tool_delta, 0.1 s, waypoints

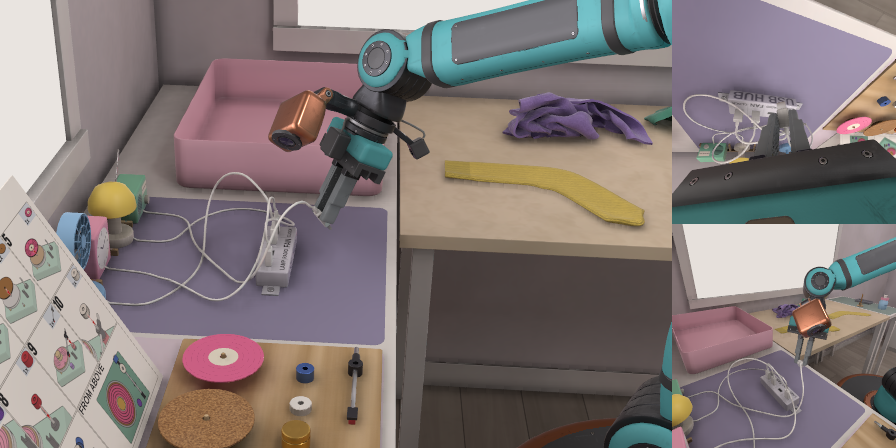R 1 628 1222, -41 89 -19, 42 0 -91, 15. Base. Camera 727, 1 47 88, 100 -2 0

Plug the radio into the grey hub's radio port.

R492493510513474518485
